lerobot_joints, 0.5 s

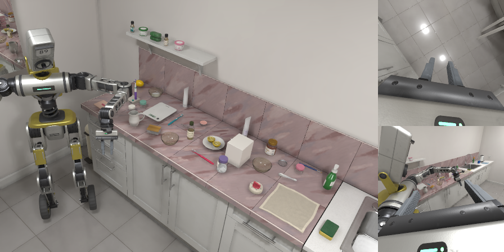R joints 51 51 18 109 -43 89 -20, 302 -249 526, 10 99 -7, 99 -9 12, 110. L joints 95 54 -92 86 -96 69 22, 579 298 202, 41 -9 -91, -21 -98 0, 31. Torso joints 468. Base. Camera 1938 207 1325, -76 30 -57, 32 95 8
{"right_j1.pos": 51.3, "right_j2.pos": 51.3, "right_j3.pos": 17.9, "right_j4.pos": 108.5, "right_j5.pos": -43.3, "right_j6.pos": 88.8, "right_j7.pos": -20.0, "right_grip.pos": 100, "left_j1.pos": 95.5, "left_j2.pos": 54.2, "left_j3.pos": -92.4, "left_j4.pos": 86.3, "left_j5.pos": -95.8, "left_j6.pos": 68.9, "left_j7.pos": 21.7, "left_grip.pos": 29, "t1.pos": 467.9, "forward.pos": 0.0, "left.pos": 0.0, "turn_left.pos": 0.0}

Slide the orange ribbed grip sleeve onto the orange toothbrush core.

{"right_j1.pos": 51.4, "right_j2.pos": 51.3, "right_j3.pos": 17.8, "right_j4.pos": 108.5, "right_j5.pos": -43.3, "right_j6.pos": 88.8, "right_j7.pos": -20.0, "right_grip.pos": 100, "left_j1.pos": 95.5, "left_j2.pos": 54.2, "left_j3.pos": -92.4, "left_j4.pos": 86.2, "left_j5.pos": -95.8, "left_j6.pos": 68.9, "left_j7.pos": 21.6, "left_grip.pos": 29, "t1.pos": 467.9, "forward.pos": 1.5, "left.pos": 0.1, "turn_left.pos": 3.7}
